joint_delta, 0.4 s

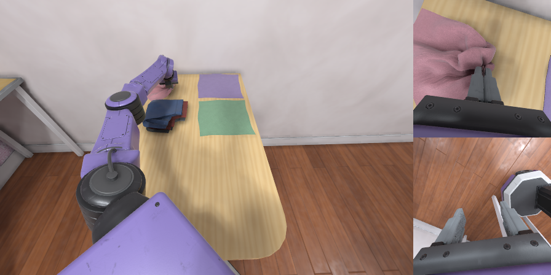R joints 158 -6 -18 118 32 -51 -105, 431 -332 911, 0 1 -100, -100 1 0, 66. L joints 72 66 107 36 53 62 11, 553 788 839, 34 45 -83, 79 -61 0, 5. Torso joints 671. Base. Head 45 50. Camera 105 55 1382, 45 45 -77, 71 -71 0

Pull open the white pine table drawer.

L616563477596423601483502 B500500500 E500500
